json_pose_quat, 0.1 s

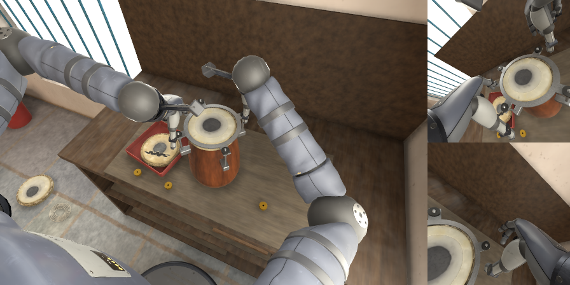R 617 -83 304, 0 0 -100, 100 3 0, 65, tips 18 1 124, 19 98 125, 5 64 116, -10 40 66, -21 39 59. L 470 76 304, 1 0 -100, -96 -29 -1, 96, tips 15 12 123, 23 -106 124, 6 -106 125, -10 -41 66, -21 -39 60. Base. Camera 143 -209 789, 53 29 -80, 43 -90 -4
{"right": {"position": [0.617, -0.083, 0.304], "rotation": [0.001, -0.697, -0.717, -0.001], "gripper": 0.065, "thumb": [0.018, 0.001, 0.124], "index": [0.019, 0.098, 0.125], "middle": [0.005, 0.064, 0.116], "ring": [-0.010, 0.040, 0.066], "little": [-0.021, 0.039, 0.059]}, "left": {"position": [0.470, 0.076, 0.304], "rotation": [0.002, -0.804, 0.594, -0.003], "gripper": 0.096, "thumb": [0.015, 0.012, 0.123], "index": [0.023, -0.106, 0.124], "middle": [0.006, -0.106, 0.125], "ring": [-0.010, -0.041, 0.066], "little": [-0.021, -0.039, 0.060]}, "base": [0.000, 0.000, 0.000]}

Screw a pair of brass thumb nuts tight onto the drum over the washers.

{"right": {"gripper": 0.096, "thumb": [0.016, -0.012, 0.123], "index": [0.023, 0.104, 0.125], "middle": [0.006, 0.104, 0.125]}, "left": {"rotation": [0.002, -0.803, 0.595, -0.003], "thumb": [0.016, 0.012, 0.123], "ring": [-0.010, -0.041, 0.065], "little": [-0.021, -0.040, 0.060]}}
